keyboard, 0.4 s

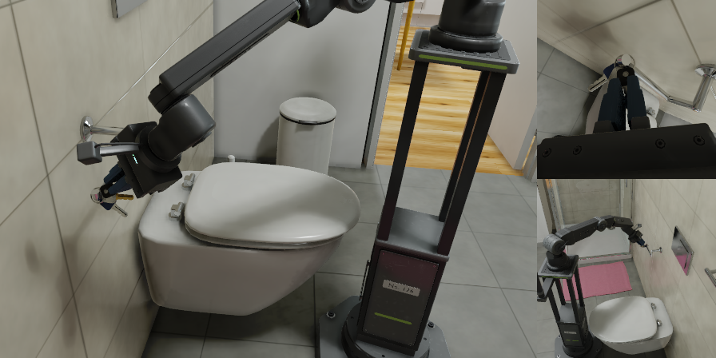R -212 389 629, -65 70 29, -49 -68 54, 7. Camera 668, 3 51 86, 100 -5 0

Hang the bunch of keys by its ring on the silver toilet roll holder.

> d3 f5 w5 i4 j6 x7
